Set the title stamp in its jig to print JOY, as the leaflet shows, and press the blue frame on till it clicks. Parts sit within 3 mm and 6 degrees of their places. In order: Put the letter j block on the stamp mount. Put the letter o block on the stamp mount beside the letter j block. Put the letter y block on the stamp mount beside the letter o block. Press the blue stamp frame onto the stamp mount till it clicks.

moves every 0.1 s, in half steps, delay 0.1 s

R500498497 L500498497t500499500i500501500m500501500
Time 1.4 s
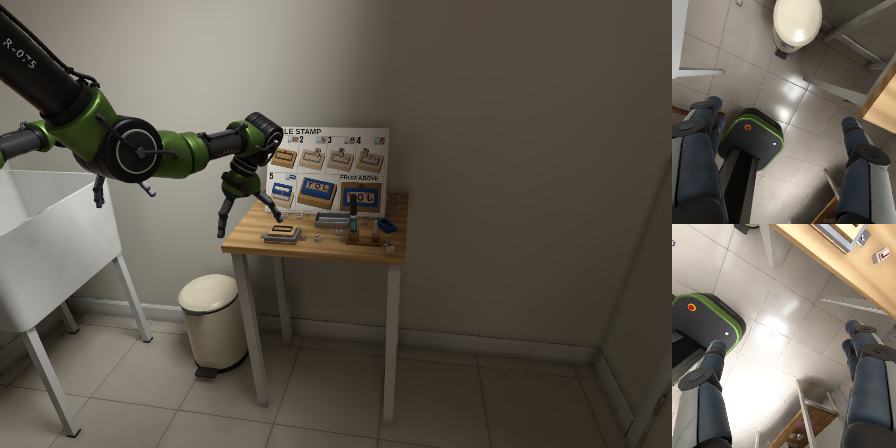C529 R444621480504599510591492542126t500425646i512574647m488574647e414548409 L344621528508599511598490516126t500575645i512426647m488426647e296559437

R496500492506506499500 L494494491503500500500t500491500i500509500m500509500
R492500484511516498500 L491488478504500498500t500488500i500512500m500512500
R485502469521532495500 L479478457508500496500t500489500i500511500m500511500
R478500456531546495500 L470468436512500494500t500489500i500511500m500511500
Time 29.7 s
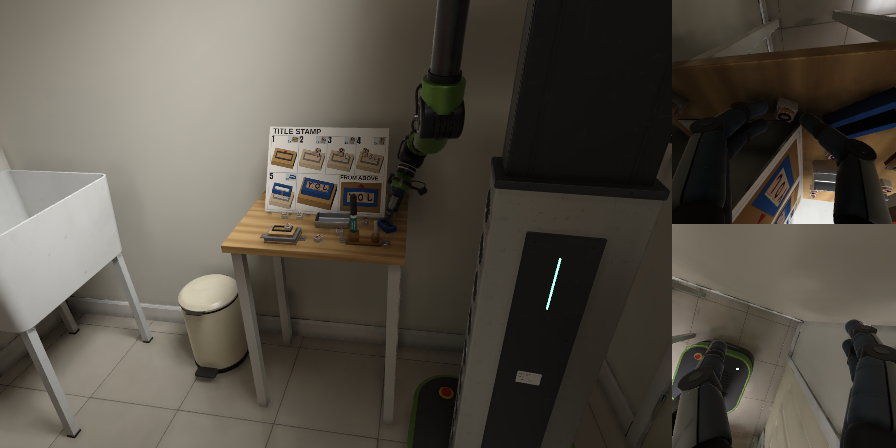C529 R697621560509594533596483522126t500425646i512574647m488574647e674560467 L543657562476595520462510408034t500526646i512475647m488475646e560561491

Lt500495500i500505500m500506500
Lt500495500i500505500m500503500
Lt500499500i500501500m500502500
Lt500495499i500504499m500505499
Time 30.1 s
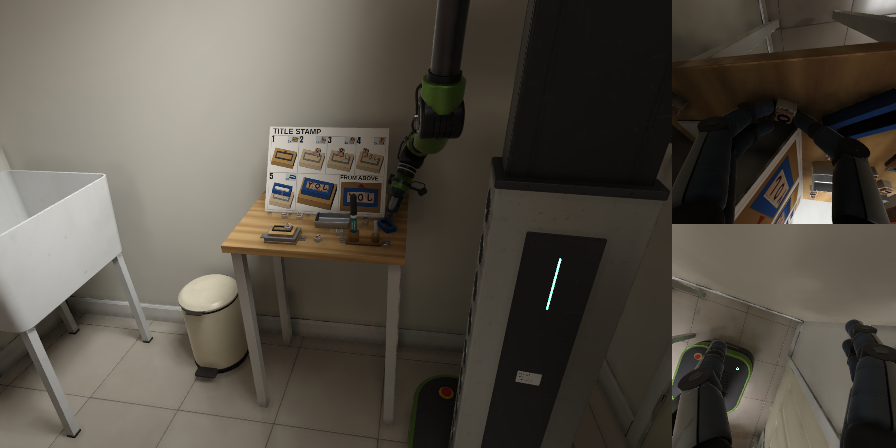C529 R697621560509594533596483522126t500425646i512574647m488574647e674560467 L543657562476595520462510408021t500520645i512481647m488482647e560561491

Lt500492497i500506498m500507497
L498496499t500494498i500505499m500505498
L500482497t500497499
L504466495t500499500m500500501
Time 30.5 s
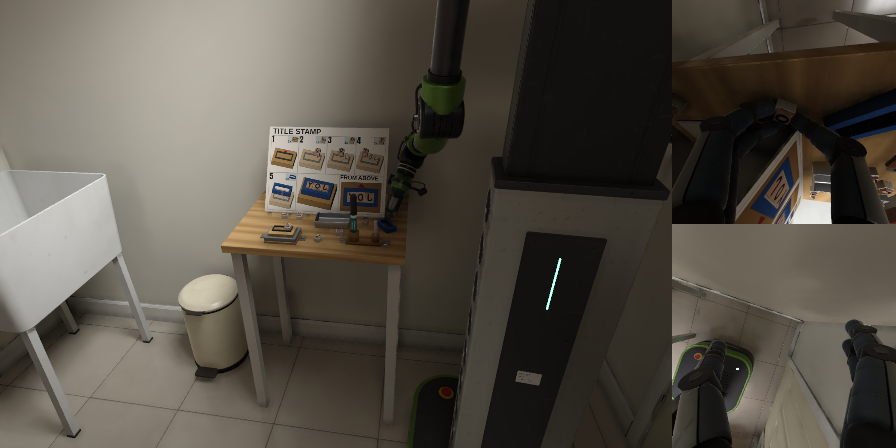C529 R697621560509594533596483522126t500425646i512574647m488574647e674560467 L543657562476595520462510408013t500516644i512482646m488488645e560561491

L512450484502502497500
L517440470505504494500
L495440456507502490500
L461446449507498488500
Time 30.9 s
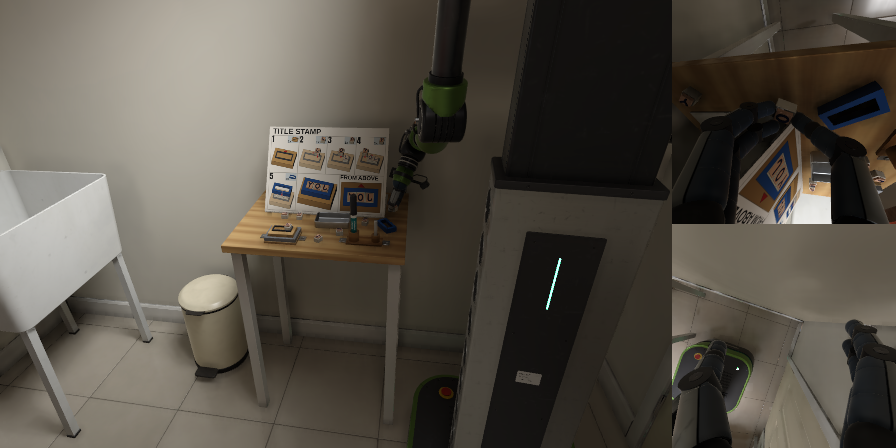C529 R697621561509594533596483522126t500425646i512574647m488574647e674560467 L545650560478595521461512409014t500517645i512483647m488488646e560562484

L415456450507492488500
L383466456507488490500i500504499
L363476464506482495500
L356480466503480500500i500503499
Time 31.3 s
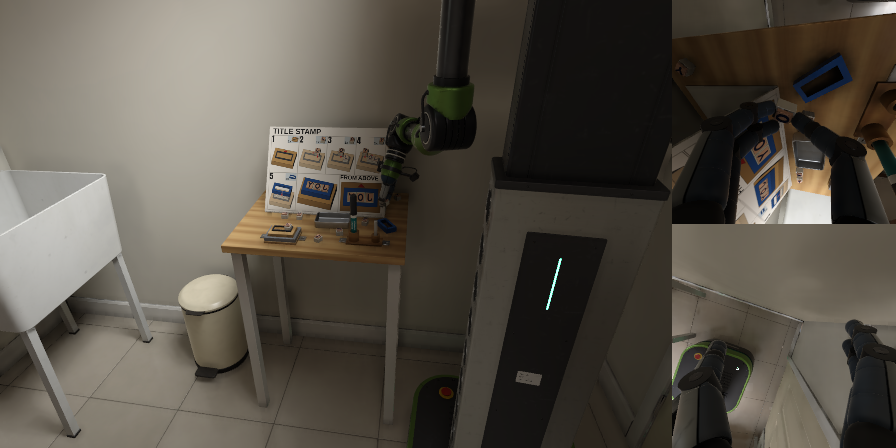C529 R697621560509594533596483522126t500425646i512574647m488574647e674560467 L533641552485596525465519408014t500517645i512483647m488488646e560562472

L353482467500478503500t500499500
L354484465498476506500m500499500
L354486462497476508500
L354488460497476508500t500499500i500502499
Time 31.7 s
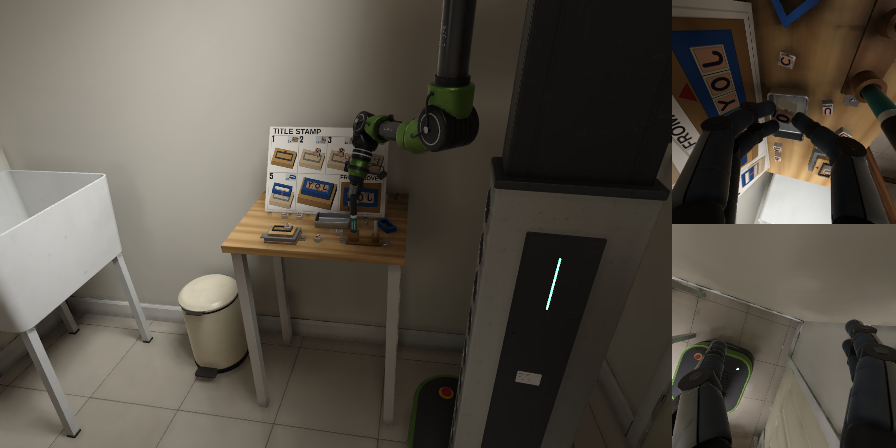C529 R697621561509594533596483522126t500425646i512574647m488574647e674560467 L507638547482595524478520405015t500517645i512483647m488488646e561562475

L355488458496474509500
L355490458494474508500
L356494456491474508500
L360500457491474506500
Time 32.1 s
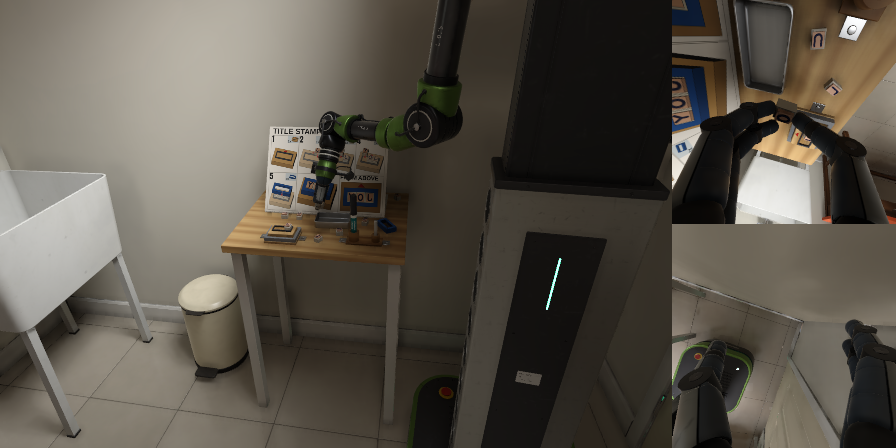C529 R697621560509594533596483522126t500425646i512574647m488574647e674560467 L481636540475595519492517402015t500518645i512483646m488487646e553561484

L377514462489478505500
L399526468490482503500
L435534480492488504500
L467534488
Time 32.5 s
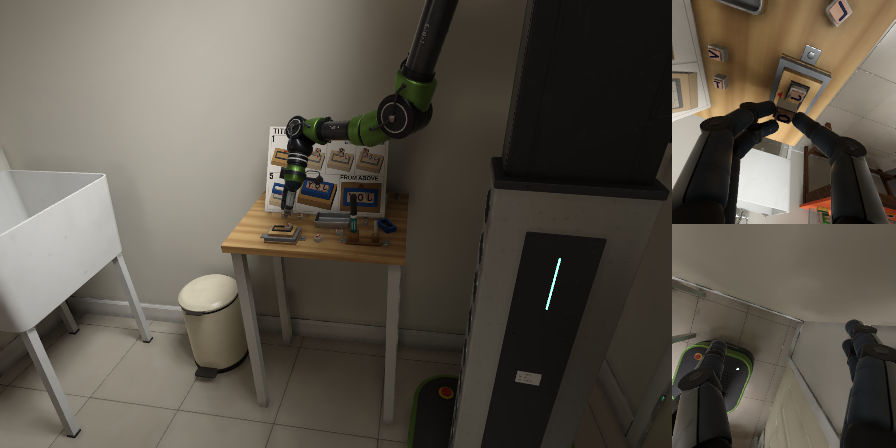C529 R697621560509594533596483522126t500425646i512574647m488574647e674560467 L458638533471595510505512401015t500518646i512483646m488487646e539558494

L489524495
hold
hold
hold
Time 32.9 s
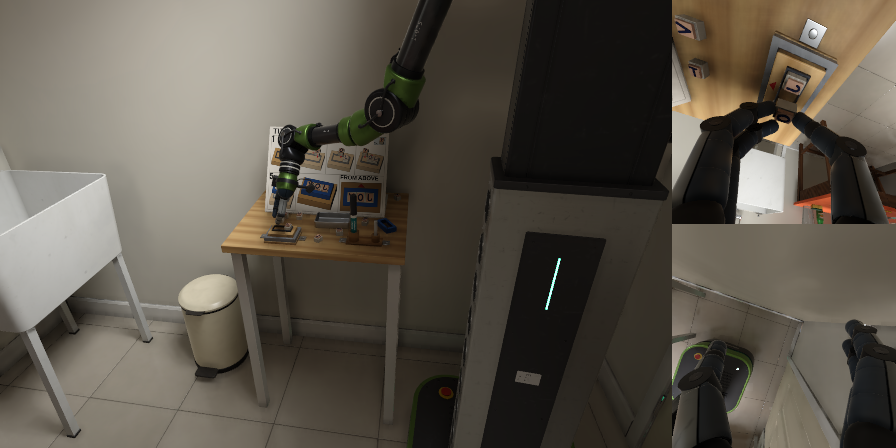C529 R697621561509594533596483522126t500425646i512574647m488574647e674560467 L454643532470595507508510401015t500518646i512483646m488487646e533556497

hold
hold
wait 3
L502496497
hold
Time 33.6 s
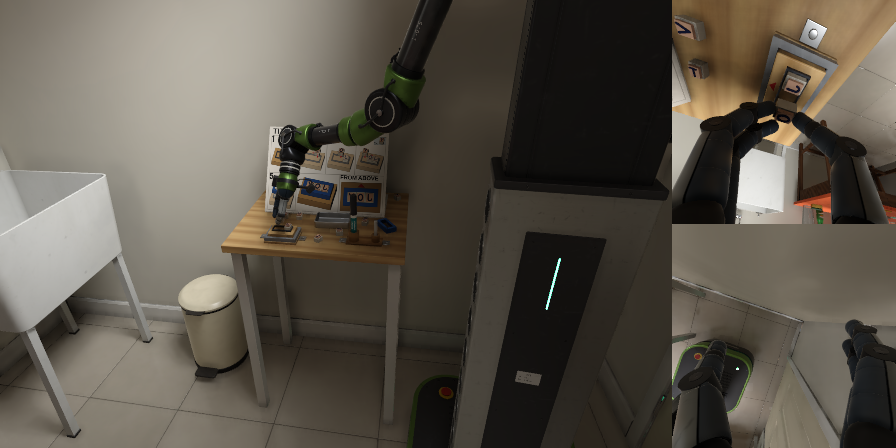C529 R697621560510594533596483522126t500425646i512574647m488574647e674560467 L454643532470595507508510401015t500518646i512483646m488487646e533556497

hold
hold
L502504497501504498500
L502510497501506498500
L502516497500506500500
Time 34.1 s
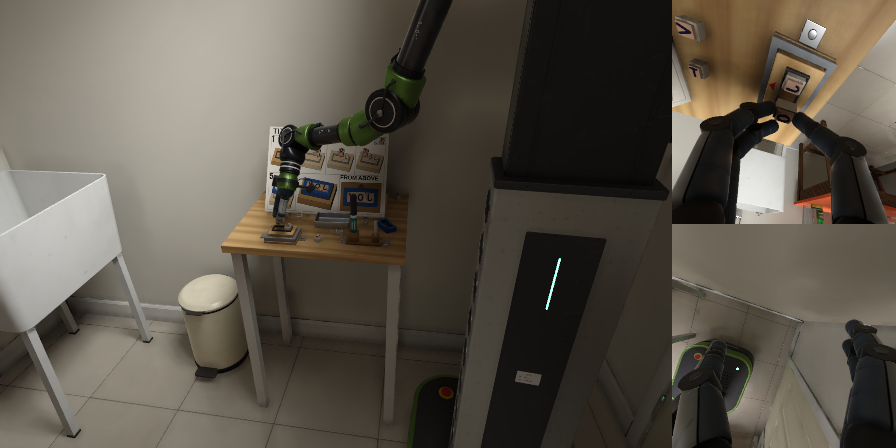C529 R697621560510594533596483522126t500425646i512574647m488574647e674560467 L454643532470595508507510401015t500518646i512483646m488487646e534556497

L501516498500504500500
L504514498
L504512498
L504512498
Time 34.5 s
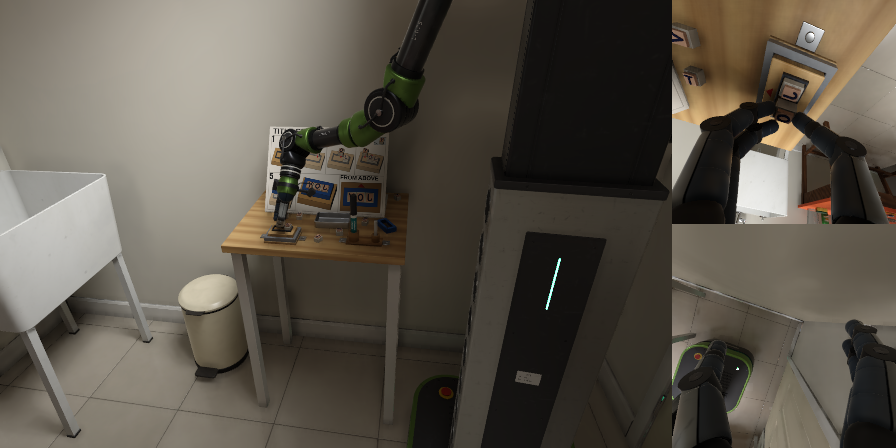C529 R697621560510594533596483522126t500425646i512574647m488574647e674560467 L454646532470595508504510401015t500518646i512483646m488487646e533556497

L504512498
L502508497
L501506498
L501506498
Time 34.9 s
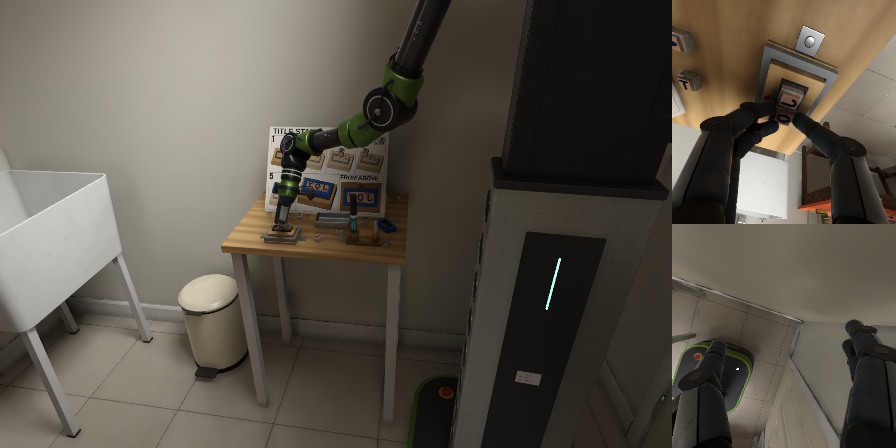C529 R697621560510594533596483522126t500425646i512574647m488574647e674560467 L455649532471595508504510401015t500518645i512483646m488487646e532556498

hold
hold
hold
hold
Li500501500
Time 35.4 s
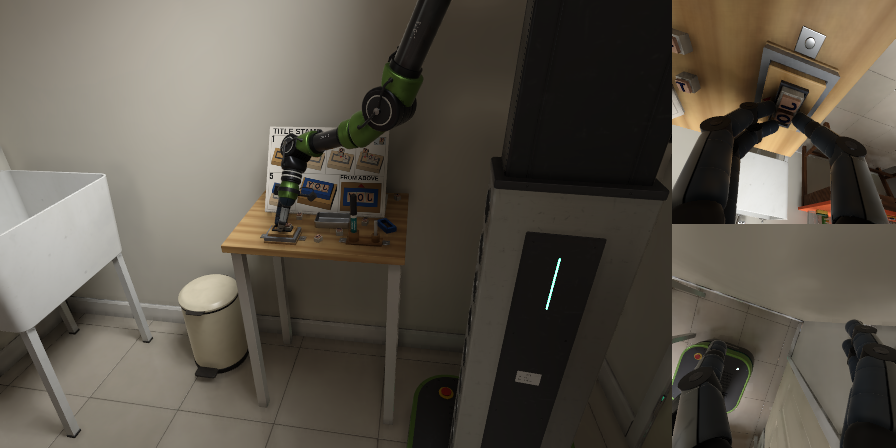C529 R697621560510594533596483522126t500425646i512574647m488574647e674560467 L455650532470595509504510401015t500518646i512483646m488487646e532555498

Lt500501500i500501500
Lt500502500i500498500m500498500
Lt500503500i500497500m500497500
Lt500504500i500496500m500495500
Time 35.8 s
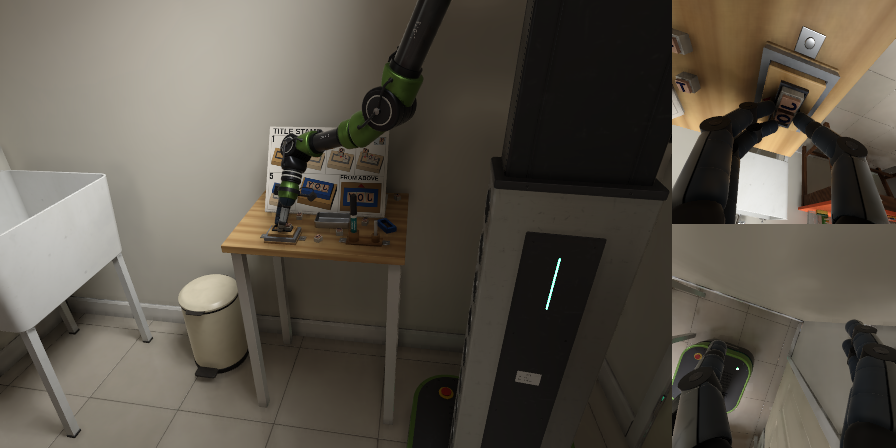C529 R697621560510594533596483522126t500425646i512574647m488574647e674560467 L455650532471595509504510401018t500519646i512482646m488486646e532555498

Lt500505500i500496500m500492500
hold
Lm500495501
hold
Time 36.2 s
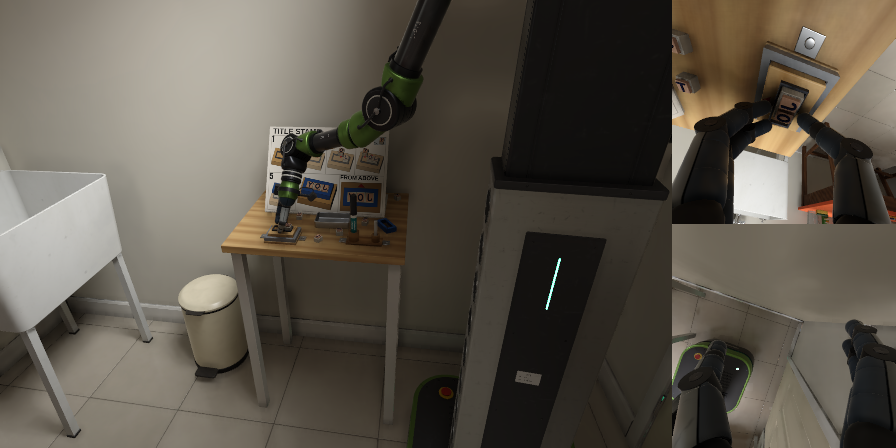C529 R697621560510594533596483522126t500425646i512574647m488574647e674560467 L455650532471595508504510401028t500524645i512478647m488479646e532555498

Lt500501500
L501490498
L501474498t500501500
L507454500500504500500t500503500i500497500m500496500
L515434503500510503500
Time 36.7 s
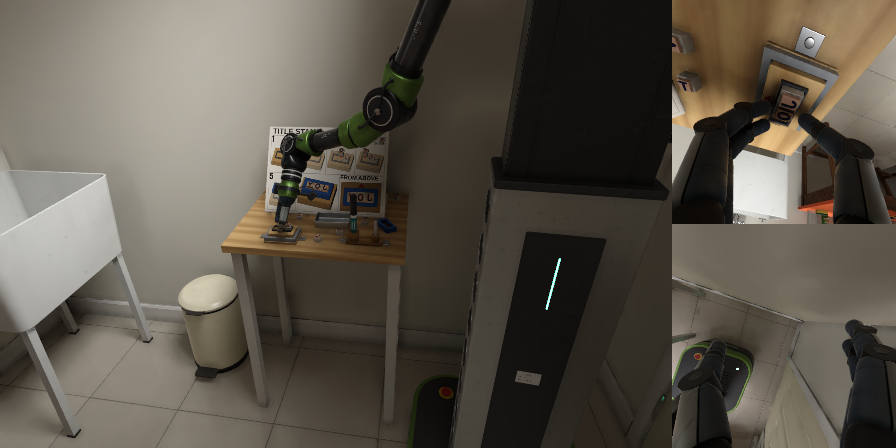C529 R697621561510594533596483522126t500425646i512574647m488574647e674560467 L455648532471595508504510401030t500525645i512477647m488478647e533556497

L539430511500526503500m500497500
L568438522499546504500
L595454533496564505500i500499500
L612470540494574508500
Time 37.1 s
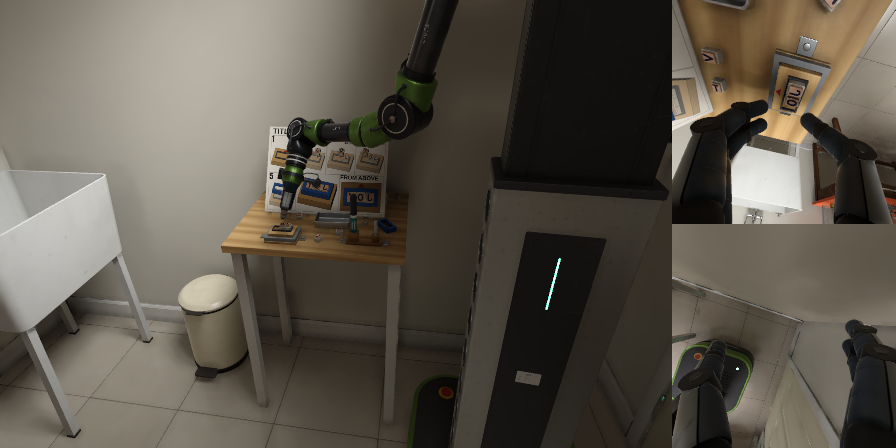C529 R697621560510594533596482522126t500425646i512574647m488574647e674560467 L461637534471595513490510401036t500527646i512474647m488474647e543559491

L620482543491578508500
L624492544490580507500
L622498543488580506500
L624502541488580506500
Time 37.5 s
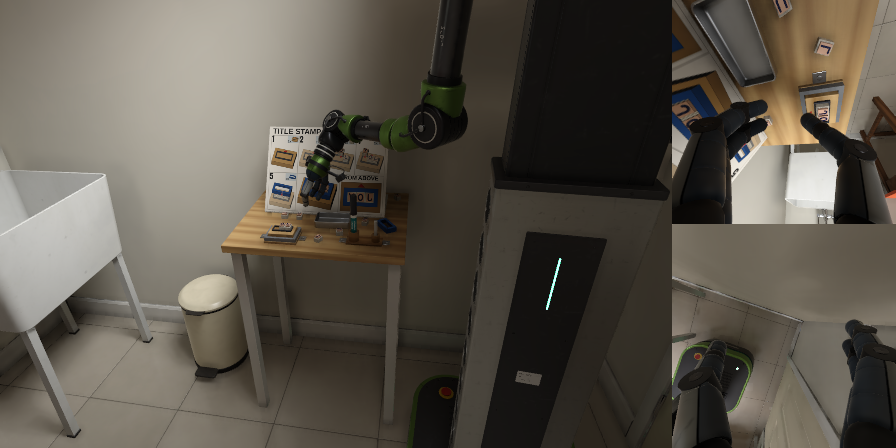C529 R697621560510594533596483522126t500425646i512574647m488574647e674560467 L482633542474594520446503416036t500527646i512474647m488474647e558562479

L624504541490580507500
L625506539491580508500
L628508539491580508500
L630510536493580510500
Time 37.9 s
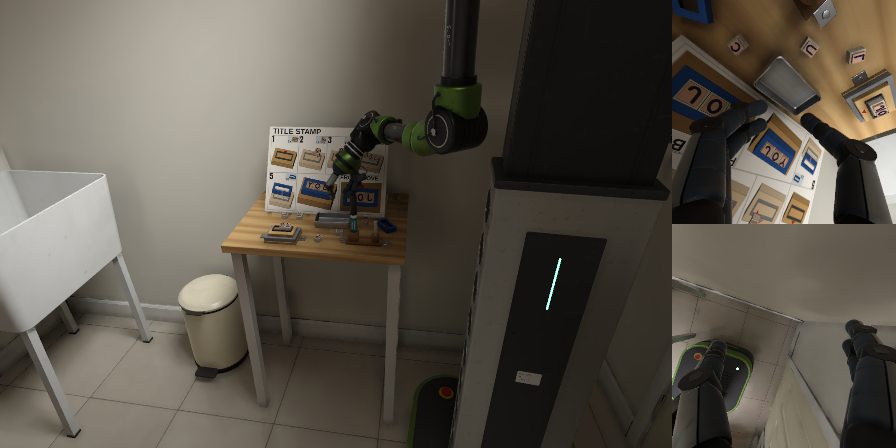C529 R697621560510594533596483522126t500425646i512574647m488574647e674560467 L504633549481595524413495452036t500527646i512474647m488474647e564561467

L628510535493580510500
L626510531496580509500
L620510529496580509500
L614508527498582509500
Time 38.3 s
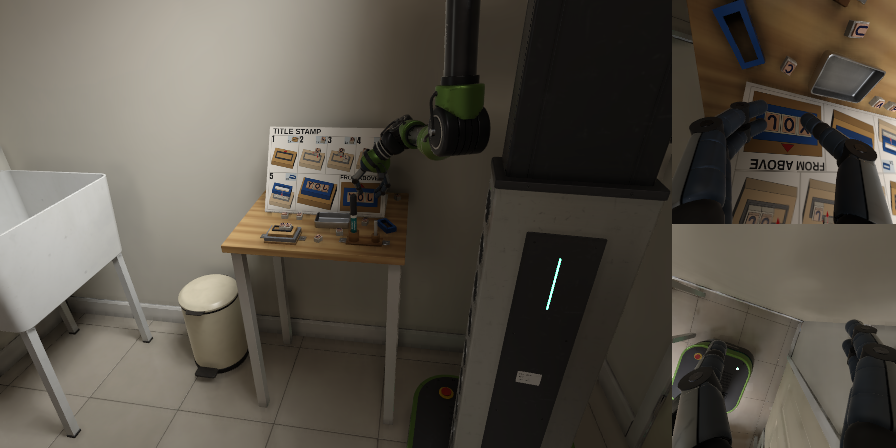C529 R697621560509594533596483522126t500425646i512574647m488574647e674560467 L527635555487595527401486499036t500527646i512474647m488474647e562560458

L608510529501582508500
L602512533501580508500
L597520547500580510500
L592530567498580513500
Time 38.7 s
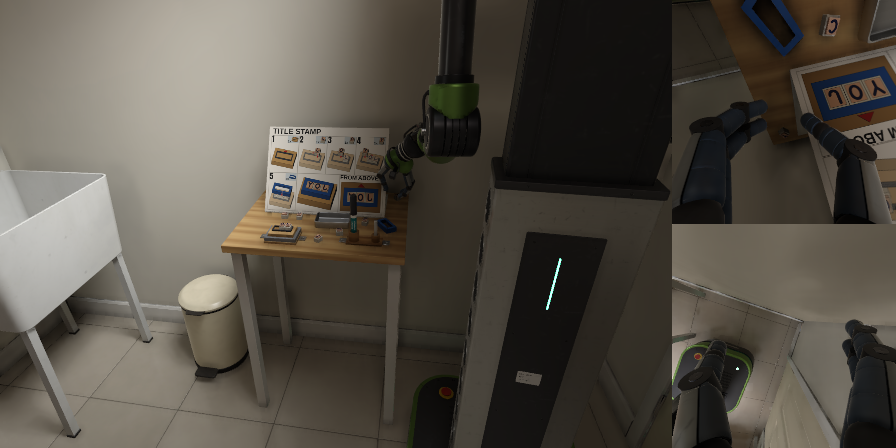C529 R697621560509594533596483522126t500425646i512574647m488574647e674560467 L547637561495595530414480547036t500527646i512474647m488474647e557559454

L583542590490576517500
L571552609482572521500
L545552618471564523500
L514544612461556523500
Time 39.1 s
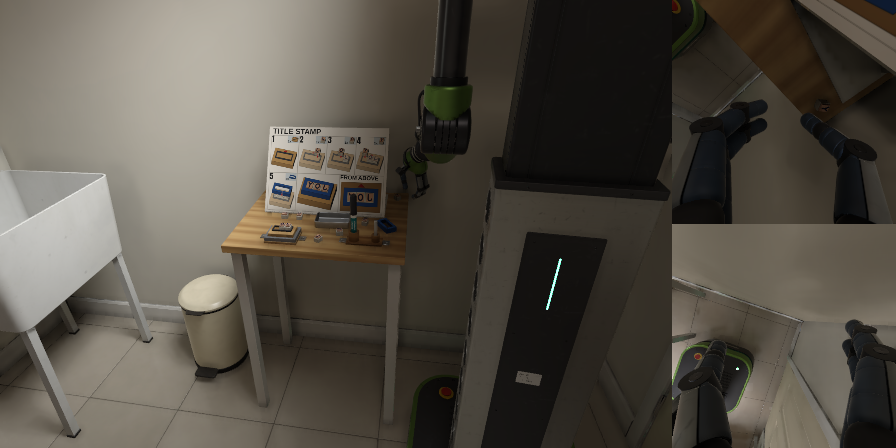C529 R697621560509594533596483522126t500425646i512574647m488574647e674560467 L563644575498597526447477582036t500527646i512474647m488474647e557561468

L477524595457546518500
L444504570461534509500
L431490544471522499500
L438486524484512495500
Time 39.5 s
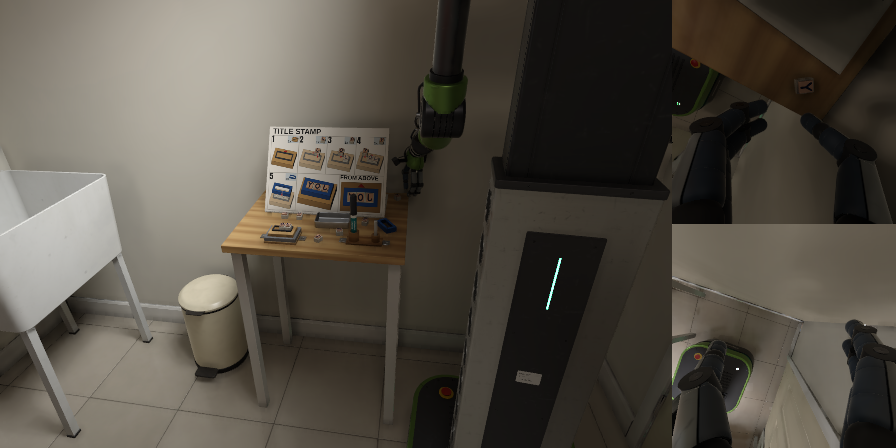C529 R698621561509594533596483522126t500425646i512574647m488574647e674560467 L562650592490599503476495597036t500527646i512474647m488474647e562560494

L457488511
L479494502496502499500
L493496500
L500498500500500500500
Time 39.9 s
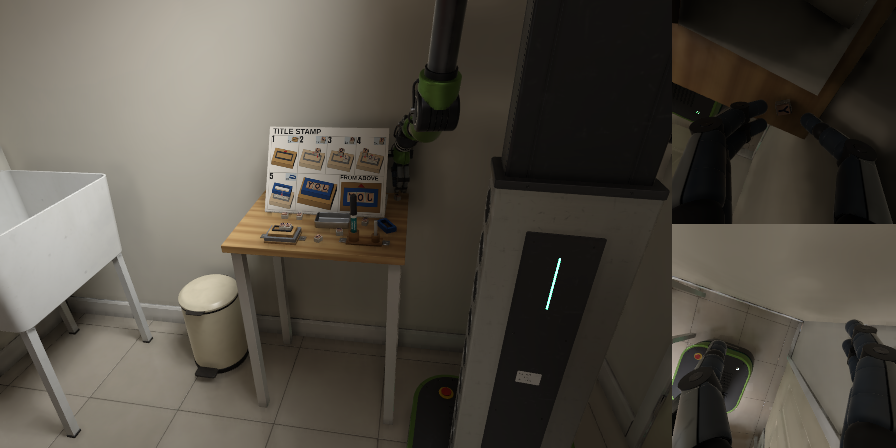C529 R697621560509594533596483522126t500425646i512574647m488574647e674560467 L553648596493600496482503598036t500527646i512474647m488474647e560559500

L500498500
hold
hold
hold
hold
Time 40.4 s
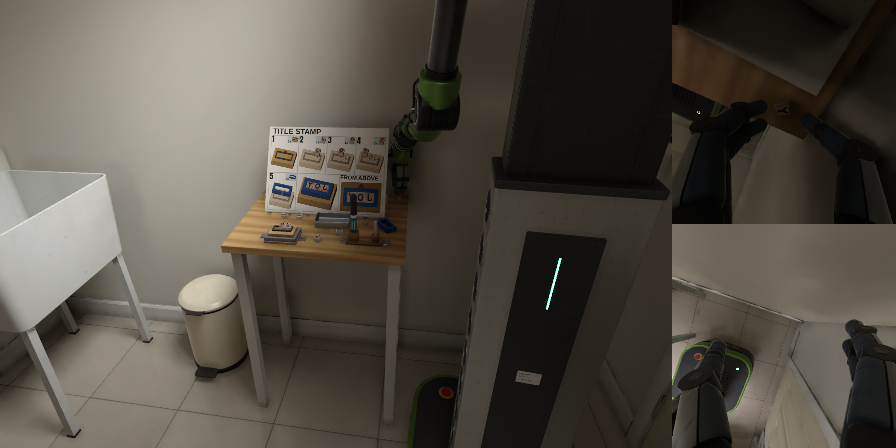C529 R697621560509594533596483522126t500425646i512574647m488574647e674560467 L553648596493600496482503598036t500527646i512474647m488474647e560559501

L500508497500502500500m500501500
L500518497500506500500t500496499i500503499m500503499
L500528497500506500500t500497500i500503500m500503500
L500532497500506500500t500496499m500503499
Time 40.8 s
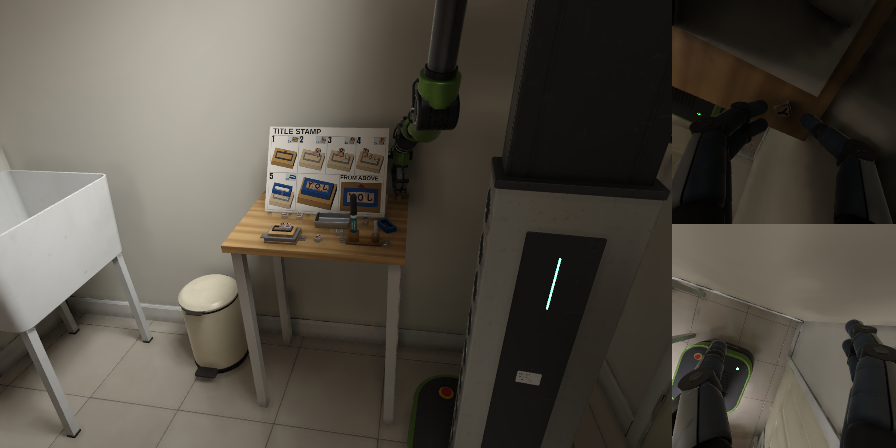C529 R697621560509594533596483522126t500425646i512574647m488574647e674560467 L553650596492600496483503599033t500526645i512475646m488475646e560559501

L500532497500504500500t500500501m500501500
L498526499
L498518499
L500512497
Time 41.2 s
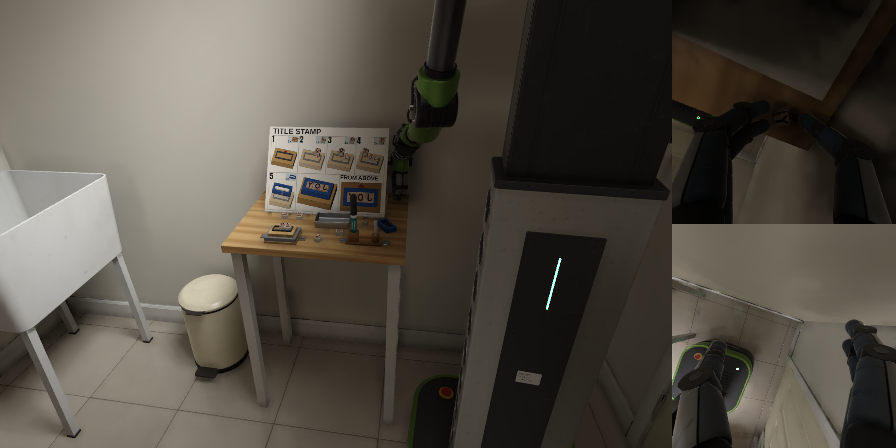C529 R697621560509594533596483522126t500425646i512574647m488574647e674560467 L553656596492600496486503599031t500525646i512477647m488477646e559558504

L500506497
hold
hold
Lt500494499i500504500m500503500
Li500505500m500504500
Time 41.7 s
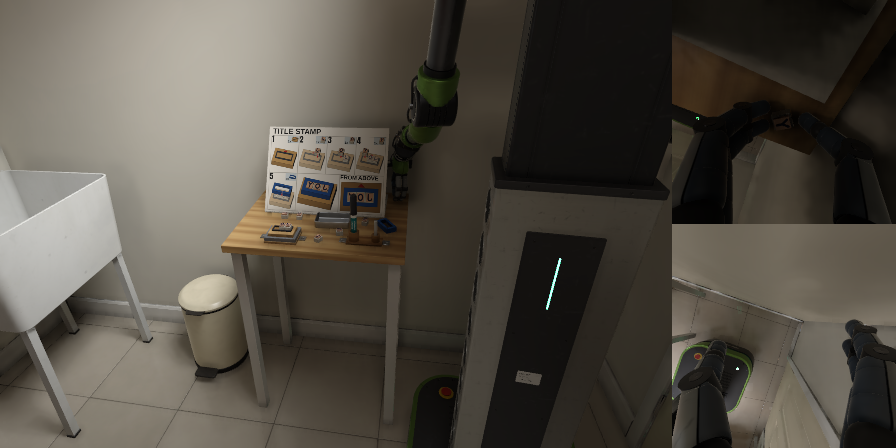C529 R697621560509594533596483522126t500425646i512574647m488574647e674560467 L553657596492600496486503599031t500525646i512477647m488477646e559558505

Lt500494499i500505500m500504500
Lt500496500i500505500m500504500
Lt500499500i500501500m500501500
Lt500496499i500503499m500503499
